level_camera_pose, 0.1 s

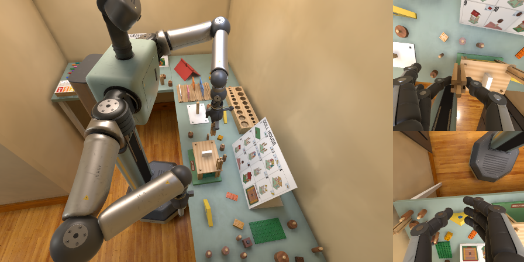R -53 846 265, 0 100 0, -16 0 99, 20, tips 0 -20 145, 23 18 146, 0 18 147, -23 18 146. L 114 790 680, 0 100 2, 19 2 -98, 19, tips 0 20 145, 23 -78 145, 0 -17 146, -23 -77 145. Base. Camera 1035, 2 78 63, 100 -2 0
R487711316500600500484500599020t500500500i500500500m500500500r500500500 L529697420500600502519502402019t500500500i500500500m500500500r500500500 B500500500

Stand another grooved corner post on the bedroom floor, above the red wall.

R487711316500600500484500599021t500499499m500501500r500499500 L528696415500600502517502401004t500489496m500518493r500499500
